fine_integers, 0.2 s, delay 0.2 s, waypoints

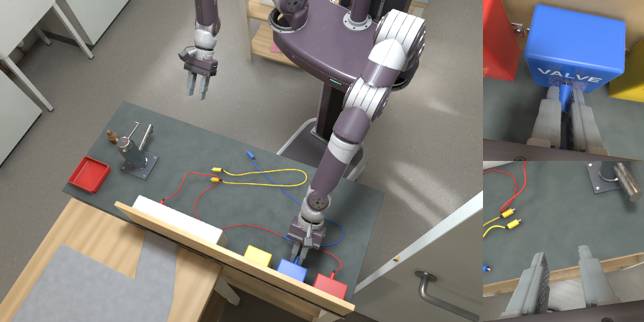R 432 -277 187, 62 17 -76, 25 -97 -1, 34. L 618 293 57, 59 18 -79, 29 -96 0, 13. Base. Camera 828 396 1163, -28 -36 -89, -66 75 -9
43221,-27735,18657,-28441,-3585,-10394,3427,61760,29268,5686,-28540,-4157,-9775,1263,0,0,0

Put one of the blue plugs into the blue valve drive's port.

43310,-27701,18628,-28449,-3586,-10375,3427,63171,29731,5848,-28553,-4181,-9781,0,10,11,-1
